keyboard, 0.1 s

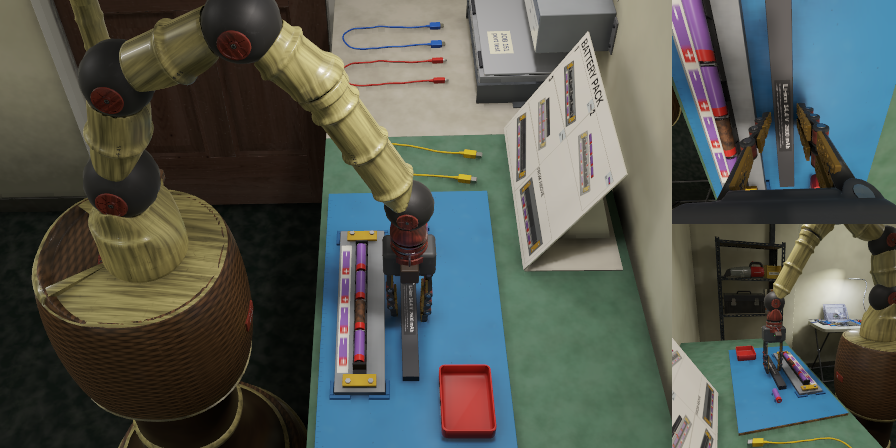R 56 1286 956, 0 100 0, 100 0 -3, 42. Camera 1320, -5 74 67, 100 6 0

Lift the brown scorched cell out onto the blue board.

> d1 r6
